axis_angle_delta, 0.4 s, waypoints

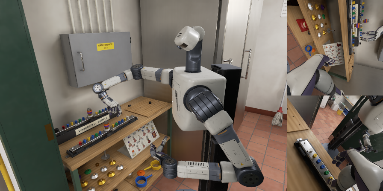R 497 -334 116, 1 0 -100, -93 36 -1, 45, tips 14 17 124, 24 76 125, 6 76 125, -10 39 64, -22 40 58. L 215 -46 53, -29 -92 26, -64 38 66, 96, tips 15 12 123, 21 -106 124, 4 -106 125, -13 -107 122, -28 -104 102. Base. Camera 330 808 662, -4 -94 -34, -100 6 -4

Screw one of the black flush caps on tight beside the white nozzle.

right position: -8.4 -11.3 -0.5; rotation: -0.01 0.01 1.00 26.7; gripper: 4.5; thumb: 0.0 -0.1 0.0; index: 0.1 0.0 0.0; middle: 0.0 0.1 0.0; ring: 0.0 0.0 0.2; little: 0.1 0.0 0.2
left position: 0.0 0.0 0.0
base: 0.0 0.0 0.0
